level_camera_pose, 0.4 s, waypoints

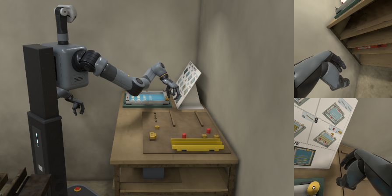R 183 622 1922, 0 100 0, 86 0 -51, 34, tips 17 21 123, 26 72 125, 6 72 124, -13 40 66. L -512 809 2083, 0 100 0, -69 1 -72, 30, tips 17 -24 124, 26 -70 125, 6 -70 125, -13 -41 66. Base. Camera 1597, 0 31 95, 100 -1 0
R546655730500600500586500449034t500500500i500500500m500500500r500500500 L372702771500600500431501428030t500500500i500500500m500500500r500500500 B500500500

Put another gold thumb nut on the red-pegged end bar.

R561655697500600500583500444034r500501499 Lr500500499
